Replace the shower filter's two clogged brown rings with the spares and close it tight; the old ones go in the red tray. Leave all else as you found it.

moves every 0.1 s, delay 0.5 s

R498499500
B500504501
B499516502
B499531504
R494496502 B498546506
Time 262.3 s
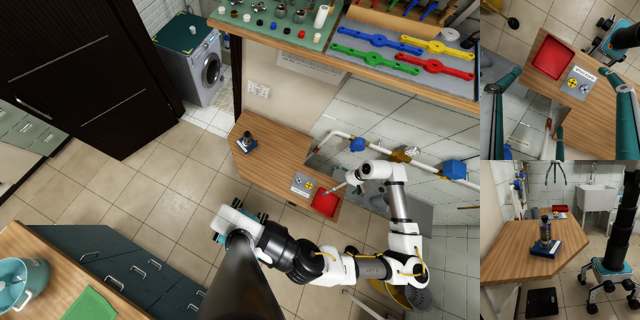C569 R634737303500600500412500548175t500404700i583548700m417548700e637671215

B498556507
B498562508
B498561508
B498555507
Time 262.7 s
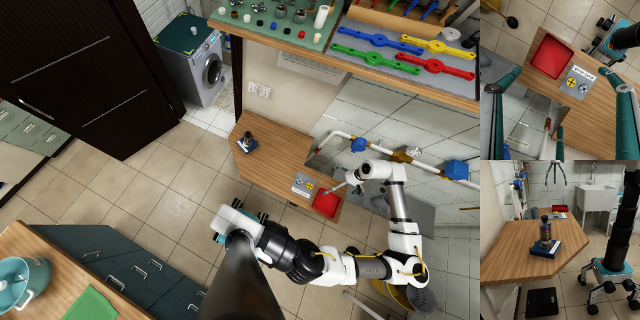C568 R632737304499600500412499548175t500404700i583548700m417548700e635671216

B498544506
B499530504
B499515503
hold
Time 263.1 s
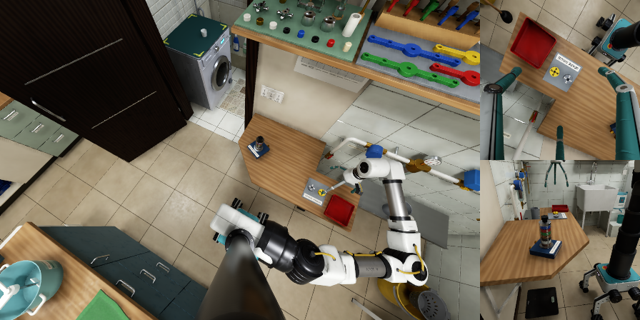C569 R631736305500600500412500548175t500404700i583548700m417548700e638671216

hold
hold
hold
hold
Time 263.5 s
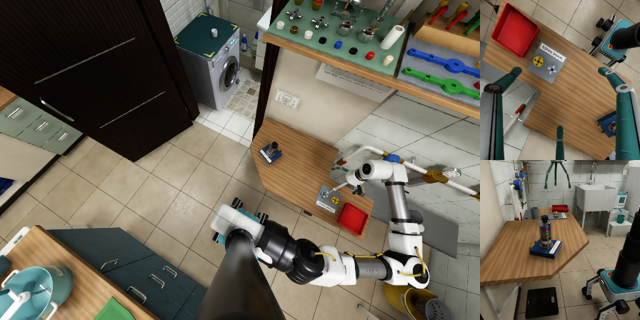C569 R637736301501600499412501548175t500404700i583548700m417548700e643671211

hold
hold
hold
hold
